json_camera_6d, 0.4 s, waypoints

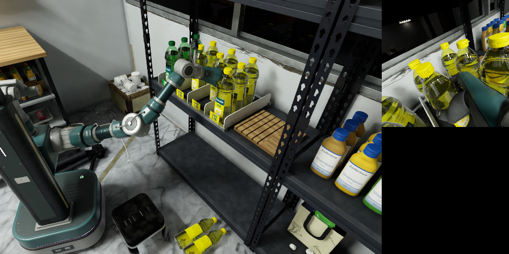R 132 -257 1159, 30 -9 95, 93 23 -28, 62, tips 13 14 125, 20 92 127, 4 91 125, -13 90 122, -28 92 108. Base. Camera 1360, 1 -77 -64
{"arm": {"position": [0.132, -0.257, 1.159], "rotation": [0.193, -0.969, -0.156, 0.934, 0.230, -0.275], "gripper": 0.062, "thumb": [0.013, 0.014, 0.125], "index": [0.020, 0.092, 0.127], "middle": [0.004, 0.091, 0.125], "ring": [-0.013, 0.090, 0.122], "little": [-0.028, 0.092, 0.108]}, "base": [0.000, 0.000, 0.000]}

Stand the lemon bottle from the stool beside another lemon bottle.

{"arm": {"position": [0.127, -0.268, 1.146], "rotation": [0.187, -0.969, -0.161, 0.933, 0.226, -0.280], "gripper": 0.048, "thumb": [0.019, 0.045, 0.118], "index": [0.020, 0.077, 0.128], "middle": [0.004, 0.078, 0.124], "ring": [-0.013, 0.085, 0.122], "little": [-0.028, 0.092, 0.109]}, "base": [0.000, 0.000, 0.000]}
